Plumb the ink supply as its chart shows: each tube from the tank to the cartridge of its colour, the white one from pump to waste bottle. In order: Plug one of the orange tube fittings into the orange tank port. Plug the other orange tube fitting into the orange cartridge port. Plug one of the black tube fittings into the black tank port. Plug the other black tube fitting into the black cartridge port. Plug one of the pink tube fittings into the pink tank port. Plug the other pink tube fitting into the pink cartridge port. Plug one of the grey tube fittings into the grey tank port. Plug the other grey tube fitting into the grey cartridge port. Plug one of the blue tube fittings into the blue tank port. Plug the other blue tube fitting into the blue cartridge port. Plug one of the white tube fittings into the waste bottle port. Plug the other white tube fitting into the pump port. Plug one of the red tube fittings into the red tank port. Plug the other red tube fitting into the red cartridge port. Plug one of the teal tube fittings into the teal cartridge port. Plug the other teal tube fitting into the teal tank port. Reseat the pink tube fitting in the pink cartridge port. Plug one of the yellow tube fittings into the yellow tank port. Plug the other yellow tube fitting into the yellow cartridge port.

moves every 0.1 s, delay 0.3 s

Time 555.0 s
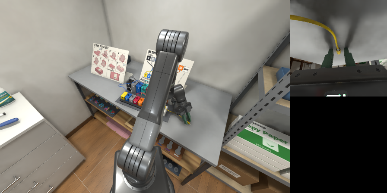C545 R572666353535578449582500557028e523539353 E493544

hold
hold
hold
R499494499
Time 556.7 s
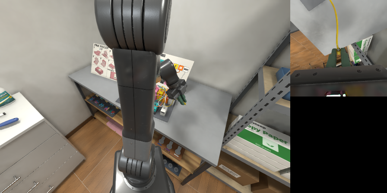C545 R552616356553584489567467567011e495509302 E493544

R443478525518495502500
R441489528519502505500
R440496531520508507500
R440500531520512509500
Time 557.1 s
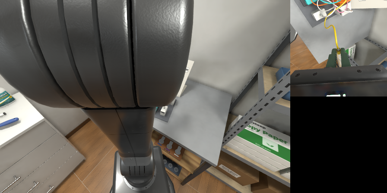C545 R532598363554581520554448566011e491509272 E493544

R440505531521516510500
R440509531522519512500
R440514531522522513500
R441519531522524514500
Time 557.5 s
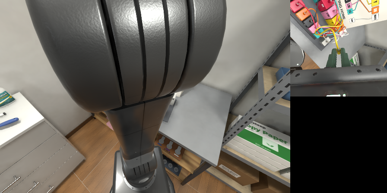C545 R507596375551578537566437541011e495509274 E493544

R443524530523525514500
R445529529523525514500
R448534528523525514500
R450538527523525514500
